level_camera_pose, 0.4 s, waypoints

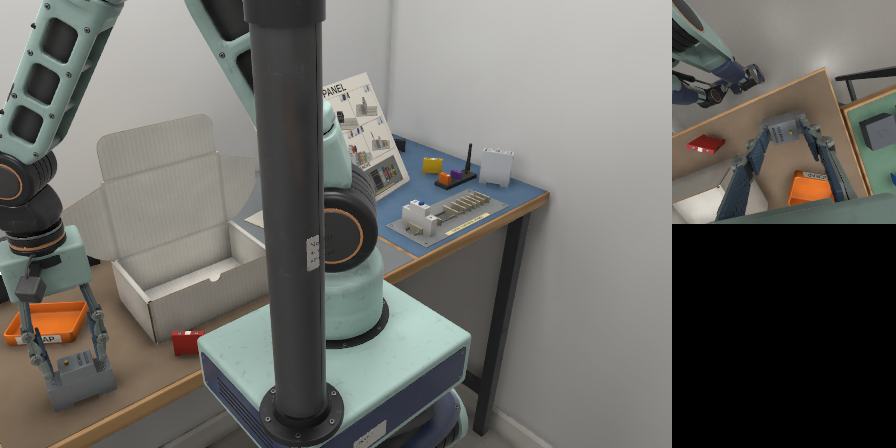R -371 538 589, 0 100 0, -85 -1 -52, 57. Base. Camera 617, 0 49 87, 100 0 0
R407635397500600500415499448057 B500500500

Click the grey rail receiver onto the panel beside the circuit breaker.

R407638397500600500415500448057
